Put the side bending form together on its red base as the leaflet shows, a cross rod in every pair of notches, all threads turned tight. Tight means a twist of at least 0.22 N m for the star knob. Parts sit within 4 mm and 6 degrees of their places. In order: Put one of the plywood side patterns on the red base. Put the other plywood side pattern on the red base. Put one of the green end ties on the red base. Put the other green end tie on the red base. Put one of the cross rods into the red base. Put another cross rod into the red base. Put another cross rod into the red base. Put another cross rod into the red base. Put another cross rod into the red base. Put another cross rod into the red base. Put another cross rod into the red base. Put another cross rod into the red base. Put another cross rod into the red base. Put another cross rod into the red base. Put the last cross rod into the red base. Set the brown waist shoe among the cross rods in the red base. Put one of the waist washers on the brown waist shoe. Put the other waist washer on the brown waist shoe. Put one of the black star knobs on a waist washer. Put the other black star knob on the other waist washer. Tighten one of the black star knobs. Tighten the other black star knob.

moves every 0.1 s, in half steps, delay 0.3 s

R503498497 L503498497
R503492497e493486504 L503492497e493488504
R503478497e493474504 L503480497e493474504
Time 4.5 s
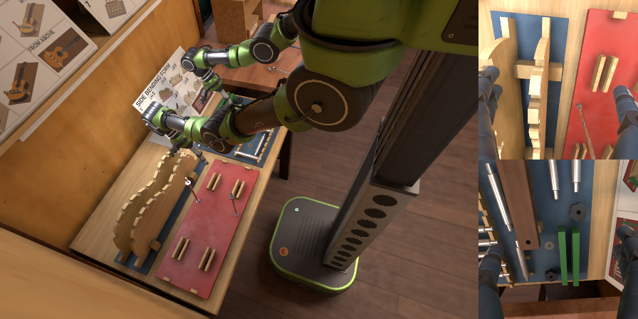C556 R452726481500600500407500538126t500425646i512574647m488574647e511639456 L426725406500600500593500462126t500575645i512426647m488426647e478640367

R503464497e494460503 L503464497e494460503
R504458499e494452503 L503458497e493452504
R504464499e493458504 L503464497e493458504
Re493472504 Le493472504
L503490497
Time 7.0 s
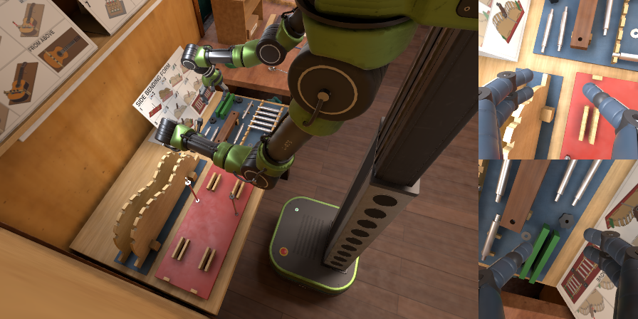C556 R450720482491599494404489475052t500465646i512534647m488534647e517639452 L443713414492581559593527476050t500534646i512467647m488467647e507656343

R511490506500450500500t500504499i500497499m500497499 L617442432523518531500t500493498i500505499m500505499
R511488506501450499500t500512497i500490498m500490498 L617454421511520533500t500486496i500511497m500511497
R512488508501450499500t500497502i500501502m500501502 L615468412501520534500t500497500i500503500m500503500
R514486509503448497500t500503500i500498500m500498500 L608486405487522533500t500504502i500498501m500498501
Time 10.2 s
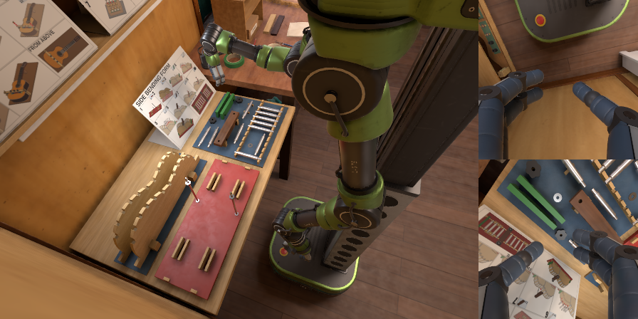C556 R455704495504599491546490412034t500474645i512525647m488525647e539652448 L532790325498600501580502440034t500526646i512475647m488475647e555657318

L535522500497472497500
L520512501499482499500
hold
hold
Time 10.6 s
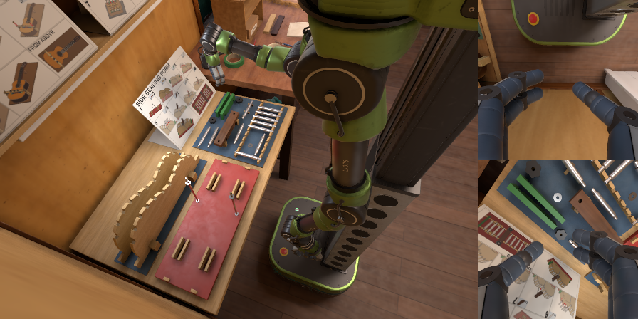C556 R455704495504599491546490412034t500474645i512525647m488525647e539652448 L540796325500600500591500459034t500526646i512475647m488475647e549658321

L501500501
hold
hold
hold
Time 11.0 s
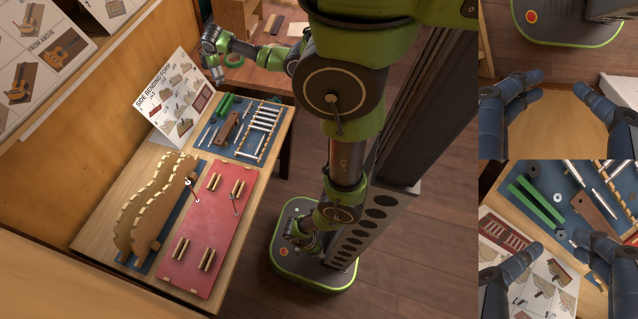C556 R455704495504599491546490412034t500474645i512525647m488525647e539652448 L542797325500600499593500463034t500526646i512475647m488475647e548658322

hold
hold
hold
R504498499
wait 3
R501498499
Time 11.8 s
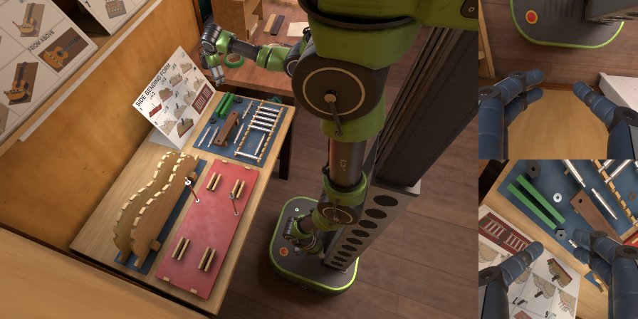C556 R455704495505599491546490412034t500474645i512525647m488525647e539652448 L542797325500600499593500462034t500526646i512475647m488475647e548658322

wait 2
B500501503
B500503511
B500506523
B499509536
B499512548
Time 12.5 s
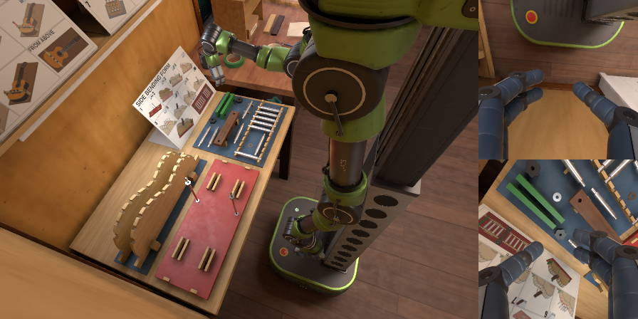C556 R454704493505599491547490413034t500474645i512525647m488525647e538652447 L542797324500600499593500464034t500526646i512475647m488475647e548658321

B499515558
B499517565
B498519571
B498520576
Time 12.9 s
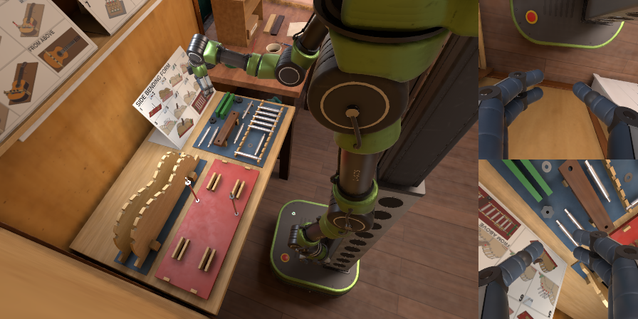C556 R437704472506599492559490420034t500474645i512525647m488525647e527652437 L547797316500600499597500477034t500526646i512475647m488475647e554658314

B497520578
B497520578
B498520575
B499518571
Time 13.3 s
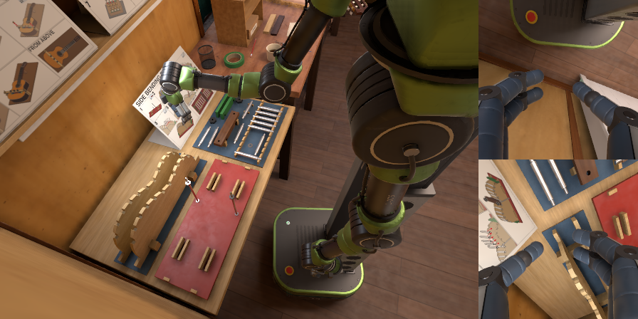C556 R416704432508599493575490435034t500474645i512525647m488525647e512652418 L558797304500600500600500499034t500526646i512475647m488475647e566658303

B498516565
B498514556
B499512546
B500509535
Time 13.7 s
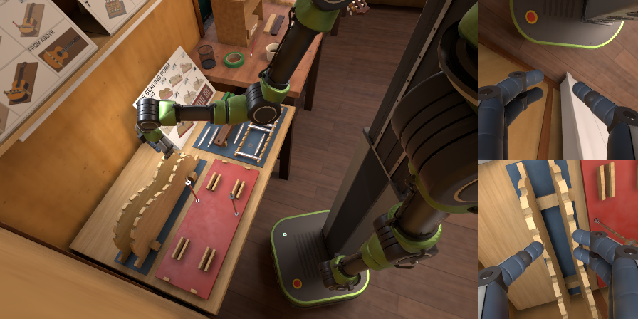C556 R407704394509600495586490450034t500474645i512525647m488525647e503652401 L570797296500600500598500517034t500526646i512475647m488475647e575658297

B500506523
hold
L500498503500500500500
hold
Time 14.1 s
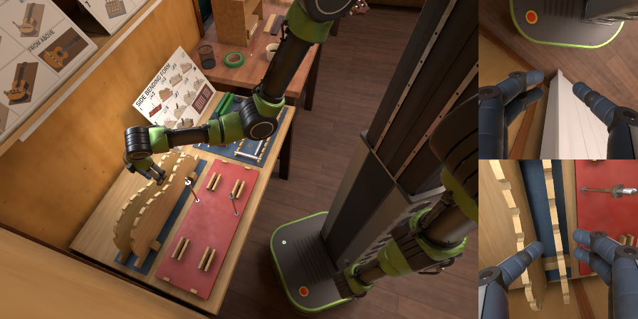C556 R404704368509600496592490462034t500474645i512525647m488525647e498652385 L579797292500600500595500530034t500526646i512475647m488475647e586658294

hold
hold
hold
hold
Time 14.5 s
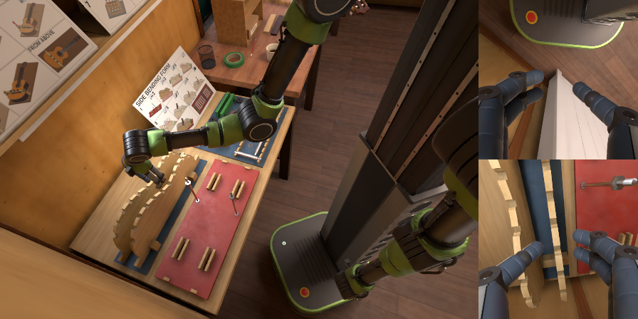C556 R404704368509599496592490462034t500474645i512525647m488525647e498652385 L579797293500600500595500531034t500526646i512475647m488475647e586658294

R495502488t500501500i500498500m500498500
R490510480500498500500t500505499i500495499m500495499
R487532477t500502500i500498500m500498500
R490554480t500506499i500495499m500495499
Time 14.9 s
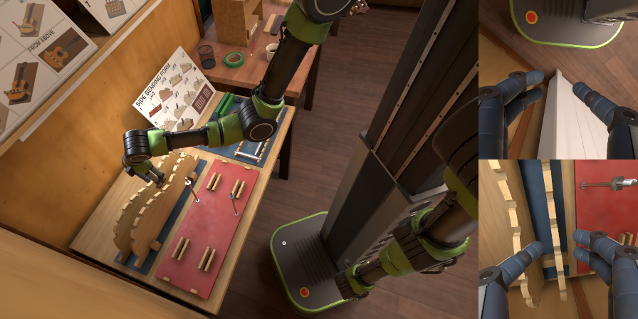C556 R404704367509599496592490462033t500474645i512525647m488525647e498652385 L579797292500600500595500531034t500526646i512475647m488475647e586658294

R495570486t500499500i500501500m500501500
R499576493
R503578497
R506574500t500499501
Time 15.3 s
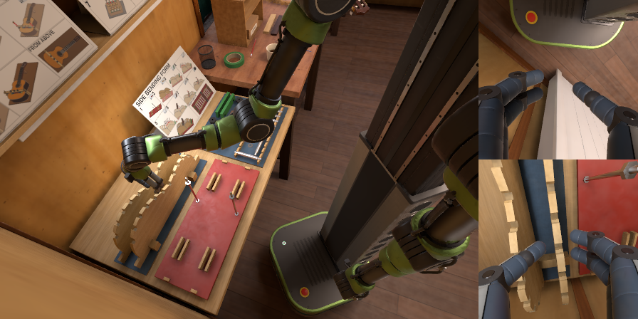C556 R401711364510599496592490463025t500478645i512521646m488521646e495651383 L579797292500600500595500531034t500526646i512475647m488475647e586658294

R507562499
R507546499
R504528499
hold
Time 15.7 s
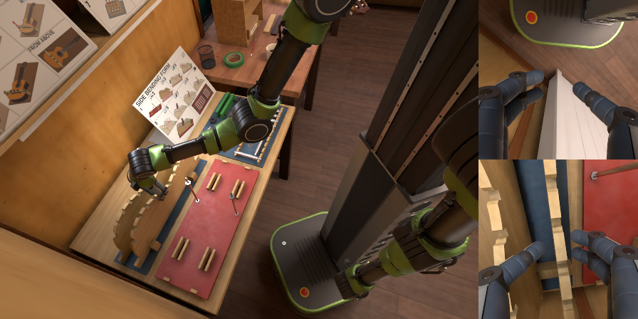C556 R402723364510599496592490463029t500476646i512523646m488523646e494650383 L579797292500600500595500531034t500526646i512475647m488475647e586658294

R503504500500500500500
hold
R501498501
hold
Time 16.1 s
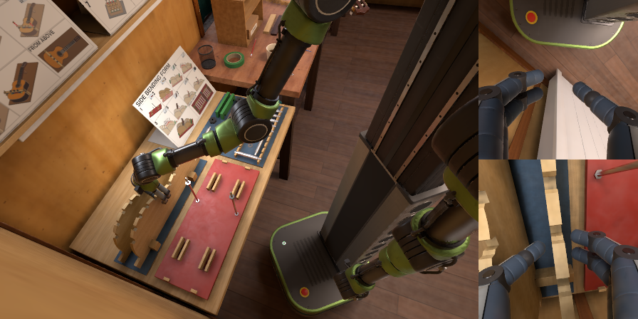C556 R402727363510599496592490463029t500476646i512523646m488523646e494650382 L579797292500600500595500531034t500526646i512475647m488475647e586658294

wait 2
Rt500506499i500496500m500496500
hold
Ri500496500m500496500
Rt500504500i500496500m500496500
Rt500504500i500496500m500496500
Ri500496500m500496500
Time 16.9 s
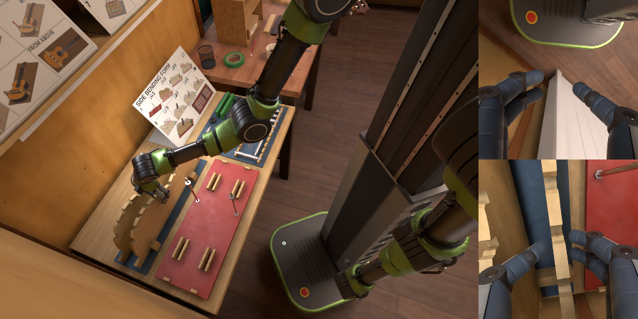C556 R402727363510599496592490463021t500481645i512519646m488519646e494650382 L579797292500600500595500531034t500526646i512475647m488475647e586658294

Rt500504500i500496500m500496500
Rt500504500i500496500m500496500
Ri500496500m500496500
Rt500499500i500496500m500496500
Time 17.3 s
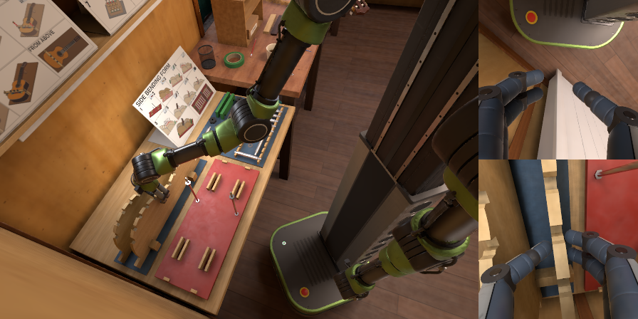C556 R402727363510599496592490463013t500485645i512515646m488515646e494650382 L579797292500600500595500531034t500526646i512475647m488475647e586658294

Rt500504498i500497499m500497499
Rt500516493i500489495m500489495
Rt500526486i500482491m500482491
Rt500527484i500480490m500480490
R501490499t500526485i500479490m500479490
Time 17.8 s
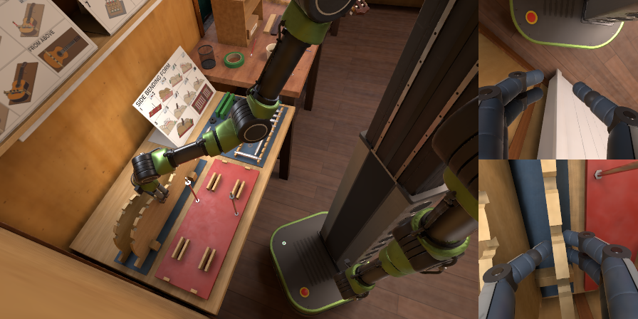C556 R402727363510599496592490463009t500486645i512512647m488512647e494650382 L579797292500600500595500531034t500526646i512475647m488475647e586658294

R503478500
R501452499
R500422500
R509390498
R523372493
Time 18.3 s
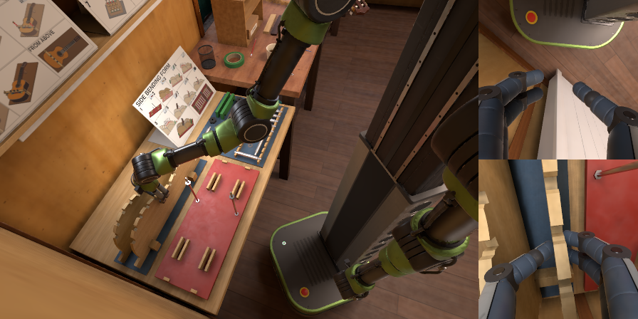C556 R402726363510599496592490463005t500489644i512512646m488512646e495651383 L579797292500600500595500531034t500526646i512475647m488475647e586658294

R539360489
R549356485
R555356483
R558356480
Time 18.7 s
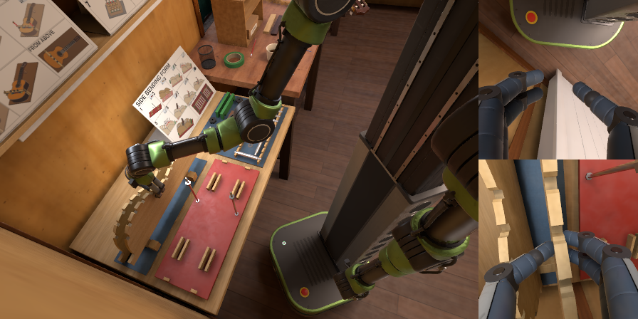C556 R403710363509600496592490463005t500489644i512512646m488512646e498652383 L579797292500600500595500531034t500526646i512475647m488475647e586658294

R563360478
R571368477
R586398470
R605444464503500497500
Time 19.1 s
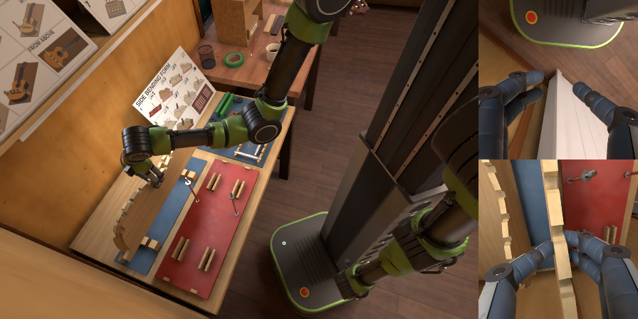C556 R410690361509600496592490463005t500489644i512512646m488512646e501653383 L579797292500600500595500531034t500526646i512475647m488475647e586658294

R614502462
R609556463
R598592468
R588610472
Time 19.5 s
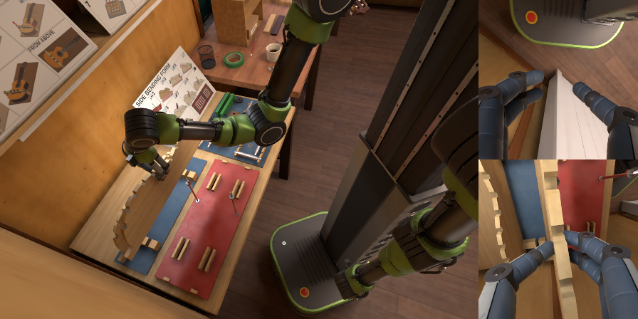C556 R425673355509600497592490463005t500489644i512512646m488512646e508656382 L579797292500600500595500531034t500526646i512475647m488475647e586658294

R585618474
R585620474t500524486i500479489m500479489
R582618474
R581614476
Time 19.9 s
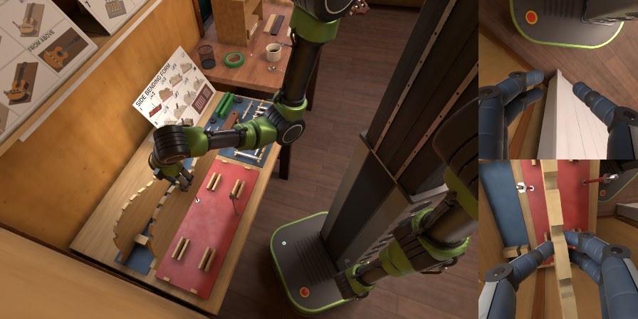C556 R440688350510599498592490463005t500489644i512512646m488512646e523659387 L579797292500600500595500531034t500526646i512475647m488475647e586658294

R570598479500500500500
R556576484
R537548491
hold
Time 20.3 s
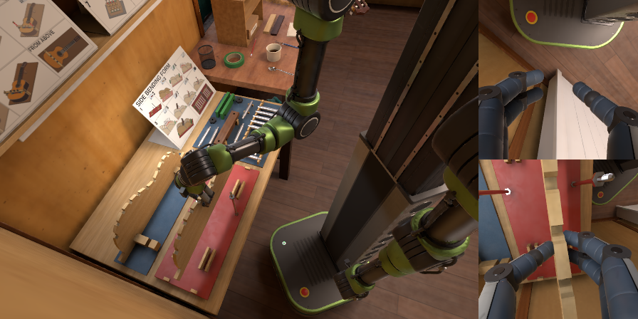C556 R452707346510599498592490463005t500489644i512512646m488512646e532660392 L579797292500600500595500531034t500526646i512475647m488475647e586658294

hold
R504500499
hold
hold
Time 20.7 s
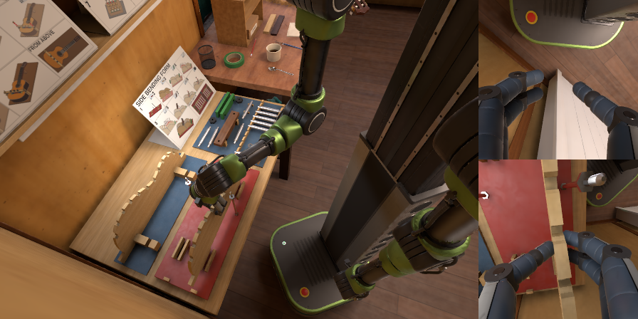C556 R458715344510599498592490463005t500489644i512512646m488512646e535660394 L579797292500600500595500531034t500526646i512475647m488475647e586658294

hold
R500498500502500496500
R499502501502500493500
R499514501502500493500
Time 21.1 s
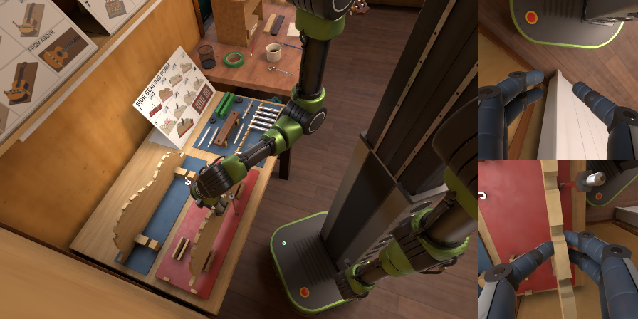C556 R458715344510599498592490463005t500489644i512512646m488512646e535660394 L579797292500600500595500531034t500526646i512475647m488475647e586658294

R499524501
R500528500
R500526500
R500518497
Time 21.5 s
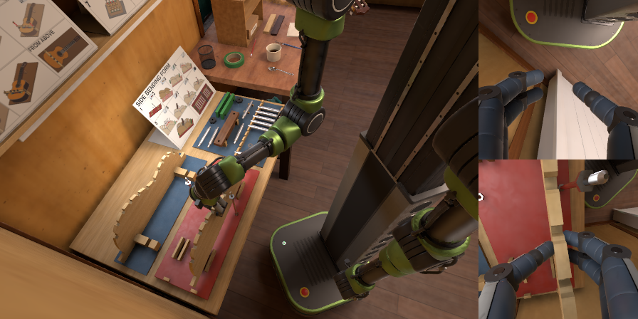C556 R458718344513599499592487463005t500489644i512512646m488512646e533660393 L579797292500600500595500531034t500526646i512475647m488475647e586658294

R499510493
R498504491
R498502491
R499504496499500501500t500524487i500478489
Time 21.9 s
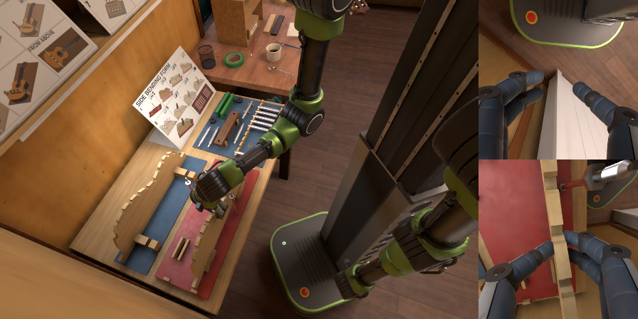C556 R458721344514599499592487463005t500489644i512512646m488512646e533660393 L579797292500600500595500531034t500526646i512475647m488475647e586658294

R501506501
R504510507496500501500
R505516509494500503500t500518491i500483492m500483492
Rt500506498i500494498m500494498
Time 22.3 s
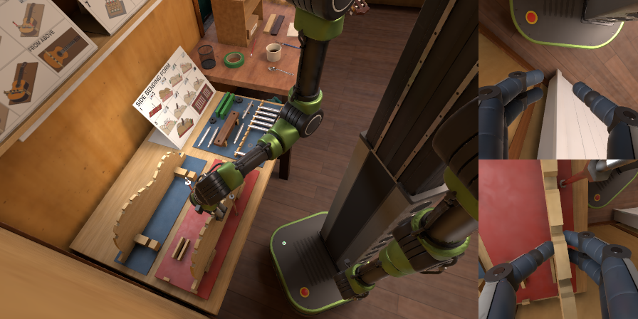C556 R457723343513599498592487463005t500489644i512512646m488512646e532660392 L579797292500600500595500531034t500526646i512475647m488475647e586658294

R504506504t500499500i500501500m500501500
Rt500498500i500502500m500502500
Rt500497500i500503500m500503500
Rt500496500i500504500m500504500
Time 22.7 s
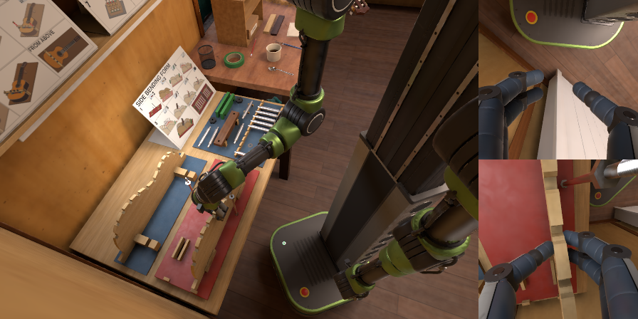C556 R458725343512599496592487463008t500488644i512513646m488513646e534660393 L579797292500600500595500531034t500526646i512475647m488475647e586658294

R501502501t500490500i500509500m500508500
Rt500491501
Rm500506500
hold
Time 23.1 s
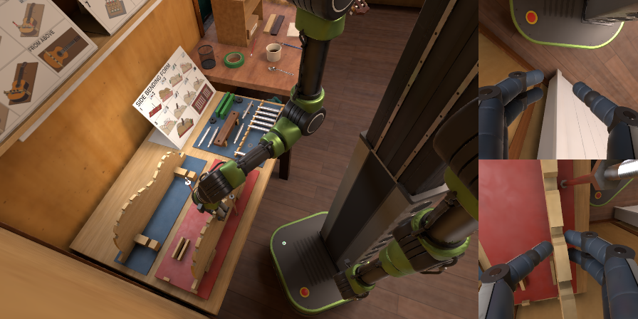C556 R458725344512599496592487463017t500483644i512517646m488517646e534660394 L579797292500600500595500531034t500526646i512475647m488475647e586658294

hold
hold
hold
hold
R501500501
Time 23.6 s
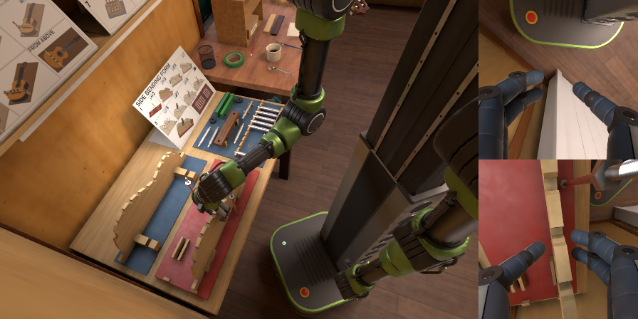C556 R458725344512599496592487463029t500476645i512523646m488523646e534660393 L579797292500600500595500531034t500526646i512475647m488475647e586658294

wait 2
R499486501
R497468503
R497442503
R494420503t500498500i500502500m500502500
R478406509
R458404516t500498500
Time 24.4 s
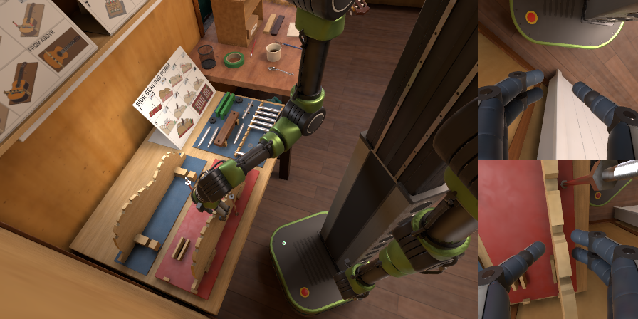C556 R457721344512599496592487463029t500476645i512523646m488523646e534660394 L579797292500600500595500531034t500526646i512475647m488475647e586658294

R425428527
R396458537
R375482543
R366492549
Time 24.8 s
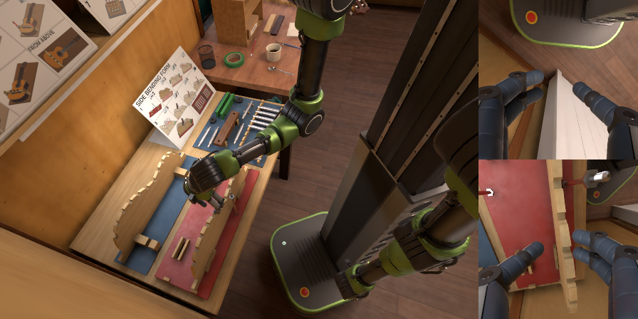C556 R452707346512599496592487463033t500474645i512525646m488525646e531660391 L579797292500600500595500531034t500526646i512475647m488475647e586658294

R364494550
R364494550500500503500
R366494549
R366494549
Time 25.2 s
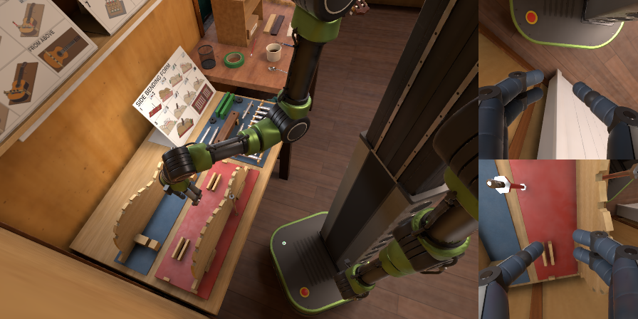C556 R431705352513599496592486463033t500474645i512525646m488525646e517658386 L579797292500600500595500531034t500526646i512475647m488475647e586658294

R366494549
R366494549
R370494547500500503500
R379494545
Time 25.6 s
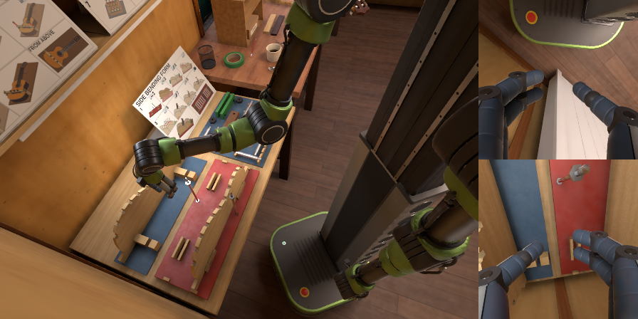C556 R412705359513599496592487463033t500474645i512525646m488525646e505655383 L579797292500600500595500531034t500526646i512475647m488475647e586658294

R403496536
R431496525
R462496515
R483496508
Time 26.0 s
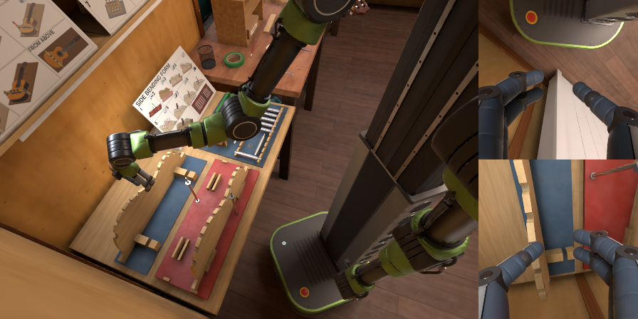C556 R390704367512599495592487463033t500474645i512525646m488525646e484644382 L579797292500600500595500531034t500526646i512475647m488475647e586658294

hold
hold
hold
hold
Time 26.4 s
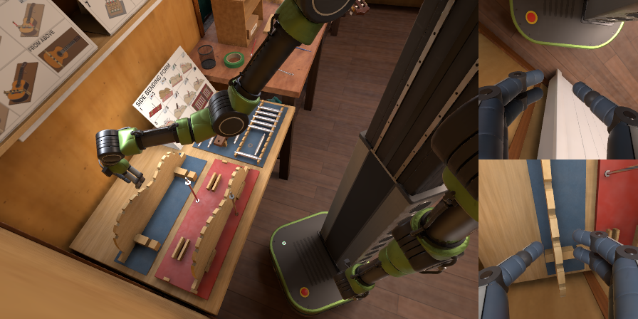C556 R385704369512599495592487463033t500474645i512525646m488525646e479641382 L579797292500600500595500531034t500526646i512475647m488475647e586658294

R501508499
R503522500
R503544500
R501562501
R501574501
